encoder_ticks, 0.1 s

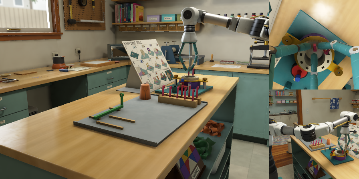R joints 100 72 -80 65 -98 104 0, 542 -594 109, -1 -4 -100, -99 15 1, 18, tips 0 -15 199, 13 7 199, -13 8 200. Torso joints 280. Camera 278 780 311, 39 -89 -23, -92 -39 -1
3189,2872,1141,2784,933,3232,2044,18,0,-15,199,13,7,199,-13,8,200,280

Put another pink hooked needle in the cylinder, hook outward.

3202,2873,1152,2856,952,3262,2142,18,0,-15,199,13,7,199,-12,8,200,280
